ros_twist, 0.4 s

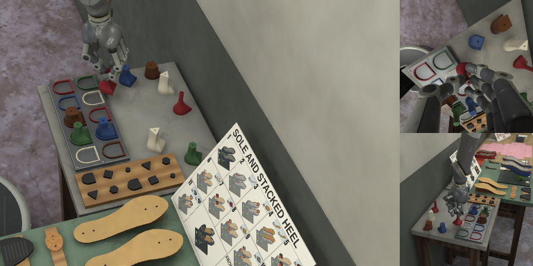R 566 69 113, 12 -5 -99, 92 -38 13, 8, tips 0 -14 174, 30 7 174, 0 18 179, -30 6 174. Base. Camera 401 -1342 1437, 22 64 -74, 97 -20 12

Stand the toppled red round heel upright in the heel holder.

twist: {linear: {x: -0.192, y: 0.032, z: 0.012}, angular: {x: -0.02, y: -0.08, z: 0.65}}
gripper: {position: 0.000}
thumb: {thumb_x: 0.000, thumb_y: -0.003, thumb_z: 0.003}
index: {index_x: 0.000, index_y: -0.001, index_z: 0.002}
middle: {middle_x: 0.000, middle_y: 0.000, middle_z: 0.000}
ring: {ring_x: 0.000, ring_y: -0.002, ring_z: 0.000}
cmd_vel: {linear: {x: 0.000, y: 0.000}, angular: {z: 0.000}}
